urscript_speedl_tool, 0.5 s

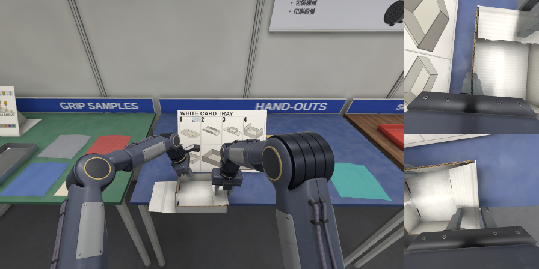R 85 657 469, -9 100 0, 100 9 0, 43. L -48 676 569, 37 93 -1, 0 -1 -100, 2. Base. Camera 1511, 0 61 80, 100 0 0

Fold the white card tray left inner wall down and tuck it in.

speedl(in_tool([0.001, 0.002, 0.012, -0.06, 0.00, 0.00]), a=5) # right
rq_move(161) # right
speedl(in_tool([0.000, 0.000, 0.000, 0.00, 0.00, 0.00]), a=5) # left
rq_move(255) # left
set_base([0.000, 0.000, 0.000])
